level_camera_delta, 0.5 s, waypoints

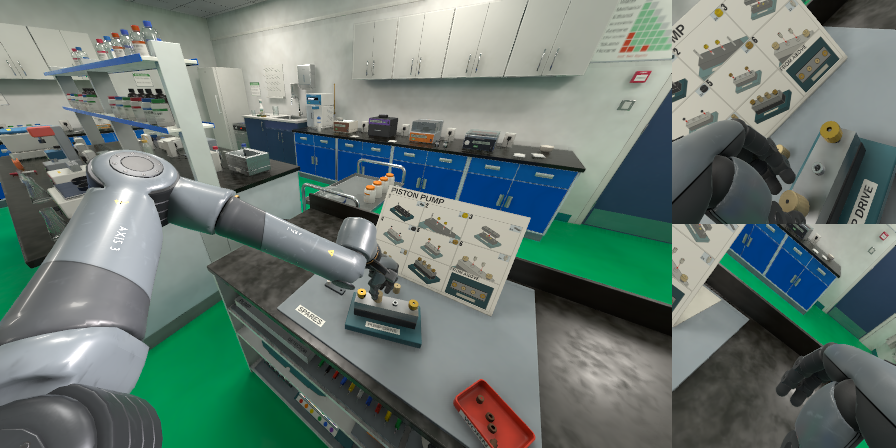R 556 361 146, -1 100 0, 59 0 80, 56, tips 17 11 124, 27 83 125, 6 83 124, -16 83 121. L 117 458 413, -5 100 -7, -72 -9 -69, 26, tips 17 -25 123, 25 -68 125, 6 -68 125, -13 -40 66. Base. Camera 583, 0 52 85, 100 0 0

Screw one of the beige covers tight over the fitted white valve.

R501500500500500500499t500500500i500500500m500500500r500500500 L498504503498371500499t500501500i500501500m500500500r500500500 B500500500
